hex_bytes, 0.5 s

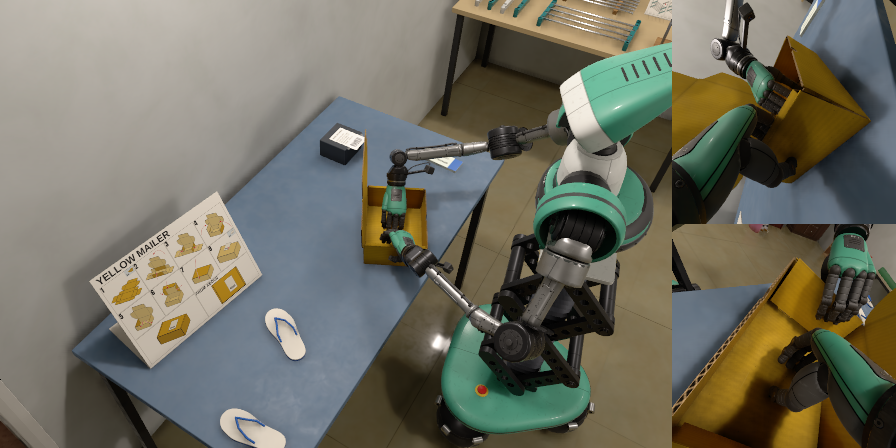R 205 1445 1307, 0 100 1, -8 1 -100, 35, tips 16 21 124, 21 71 125, 4 71 125, -13 72 122, -27 74 109. L 174 1409 1160, -44 85 29, -7 29 -95, 25, tips 16 -28 122, 20 -67 124, 4 -69 123, -12 -75 122, -28 -77 110. Base. Camera 1462, 0 74 67, 100 0 0

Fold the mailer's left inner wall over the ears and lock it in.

800800800800800800A4F7F380B7FB80080080080080080080080080080080080081186780C81D6027E4FFF7FE7A97E880083F7F88038667FF800883801800881801800800800
